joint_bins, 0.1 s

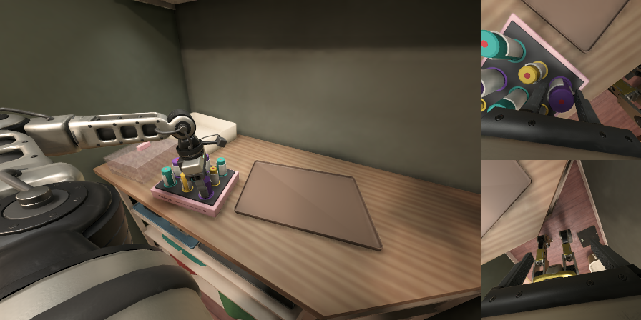R joints 123 41 -88 118 -57 98 -100, 318 -126 270, 0 0 -100, 0 -100 0, 110. L joints 80 104 -83 127 -87 78 -17, 295 403 83, 12 -10 -99, -63 -77 0, 53. Torso joints 402. Base. Head 44 34. Camera 104 62 434, 60 58 -56, 70 -72 0

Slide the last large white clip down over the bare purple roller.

128 128 128 128 128 128 128 255 128 128 128 127 128 128 127 122 128 128 128 128 128 128
